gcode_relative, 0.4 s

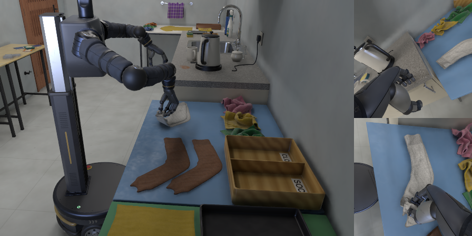R 399 -211 67, -50 -29 -81, 70 42 -58, 1, tips 16 40 123, 20 56 125, 4 56 125, -13 51 121, -27 52 109. L 409 188 197, 0 0 -100, -99 10 0, 52, tips 15 -13 124, 21 -80 125, 4 -81 125, -13 -81 122, -28 -83 109. Base. Camera 291 -1519 670, 13 89 -43, 99 -13 2

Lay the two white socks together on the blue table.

T1 G91 G1 X15.6 Y10.7 Z1.9 A-6.2 B9.7 C-0.1 S0.0
